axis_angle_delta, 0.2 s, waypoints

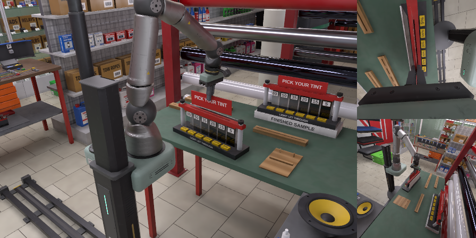R 392 -76 222, 2 10 -100, -99 13 0, 3. Base. Camera -654 -767 715, 69 58 -43, 63 -78 -4

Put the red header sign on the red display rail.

position: -0.2 0.3 -1.0; rotation: 0.85 0.52 -0.08 0.2; gripper: 0.0
base: 0.0 0.0 0.0
